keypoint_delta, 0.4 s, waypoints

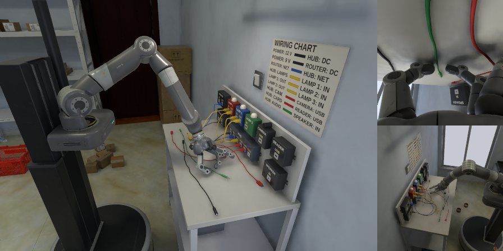R 120 664 822, 39 85 -36, 74 -5 68, 23, tips 0 -24 157, 30 128 154, 0 22 160, -30 124 157. Camera 671, 0 45 89, 100 1 0

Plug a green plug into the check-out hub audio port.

R506471494498501498502502507t500499502i500497502m500500500r500500500
